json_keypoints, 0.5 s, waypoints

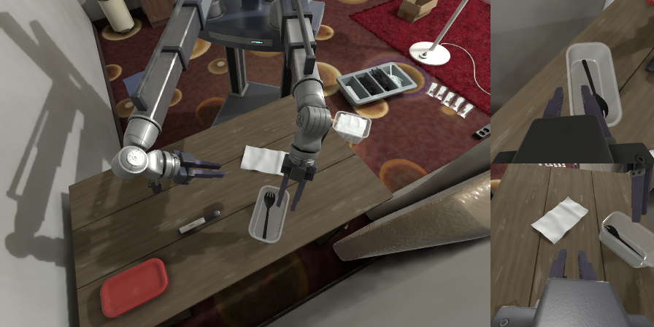R 746 154 119, -47 55 -68, 75 66 2, 18. L 772 365 88, 57 -5 -82, 3 -100 8, 28. Camera 1003 370 696, -45 -22 -86, -33 94 -7
{"right": {"points": [802.7, 87.7, 201.6, 731.6, 141.5, 119.0, 760.3, 166.9, 119.8]}, "left": {"points": [703.3, 370.5, 186.0, 772.9, 340.7, 89.8, 771.6, 388.7, 86.1]}}

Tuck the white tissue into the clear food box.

{"right": {"points": [802.5, 87.7, 201.8, 731.4, 141.5, 119.3, 760.1, 166.9, 120.0]}, "left": {"points": [554.9, 256.6, 174.4, 607.2, 221.6, 64.7, 600.2, 301.4, 65.2]}}
